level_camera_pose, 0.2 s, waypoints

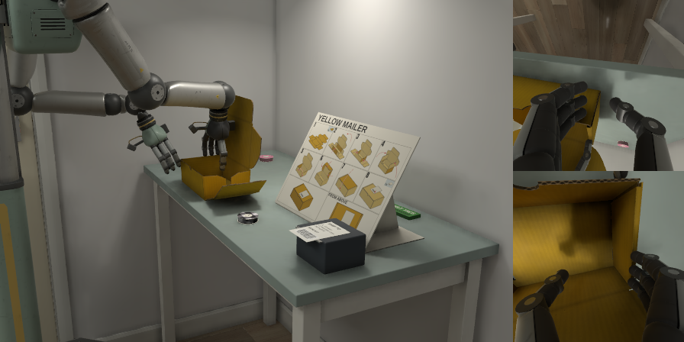R -135 441 1765, -7 97 22, -39 -23 89, 92, tips 0 -55 145, 23 55 146, 0 54 146, -23 53 146. L -295 465 1767, 44 90 1, -38 17 91, 33, tips 0 26 144, 23 -25 147, 0 -25 147, -23 -25 146. Base. Camera 526, 0 27 96, 100 0 0
R466610691493597522461477589092t500500500i500500500m500500500r500500500 L426616692544590501462517591033t500500500i500500500m500500500r500500500 B500500500

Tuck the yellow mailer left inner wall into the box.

R465616689495599514461486591077t500499500i500479501m500488502r500499501 L427617692544590501462517591033i500501500
